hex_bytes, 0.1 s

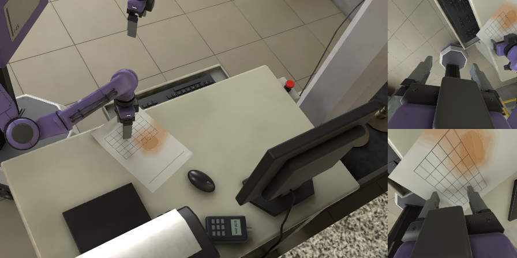R -5 1295 797, 6 98 -18, 31 -19 -93, 70. L 4 1049 1055, 0 100 0, -25 0 -97, 94. Camera 1325, 16 84 53, 98 -18 0

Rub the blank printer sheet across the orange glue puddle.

82381982E8937EF86F405800800800800800800000
